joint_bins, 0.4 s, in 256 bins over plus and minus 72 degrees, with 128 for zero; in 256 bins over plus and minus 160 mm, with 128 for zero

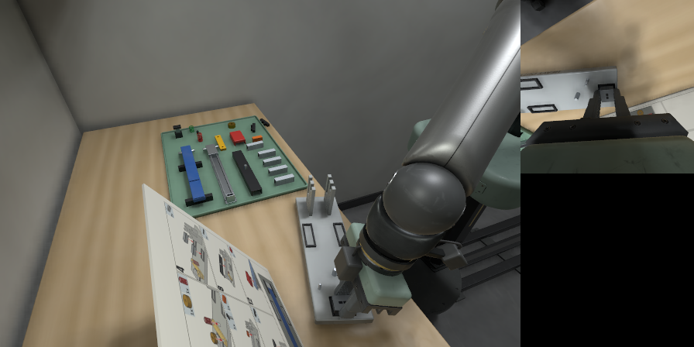R joints -36 46 -10 83 -3 43 52, 607 283 36, 20 -7 -98, 34 94 0, 23. Torso joints 487. Camera 801 447 469, -26 -74 -62, -94 35 -2

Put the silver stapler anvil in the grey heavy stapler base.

128 128 128 128 128 128 128 88 128
